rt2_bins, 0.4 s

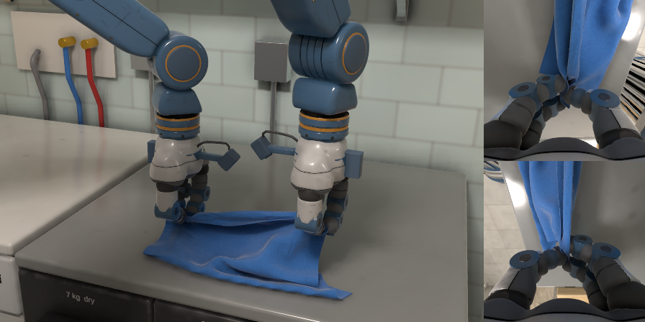R 439 -428 928, -1 0 -100, 100 -8 -1, 0, tips 0 -9 109, 17 8 112, -16 7 112. L 459 -225 899, -2 -1 -100, -100 0 2, 0, tips 0 9 109, 16 -8 112, -16 -8 112. Camera -211 -559 1252, 88 32 -35, 34 -94 1

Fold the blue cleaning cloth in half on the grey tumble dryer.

0 127 133 153 128 128 126 255 128 128 128 128 128 128 128 128 128 128 141 172 128 127 123 255 128 128 128 128 128 128 128 128 128
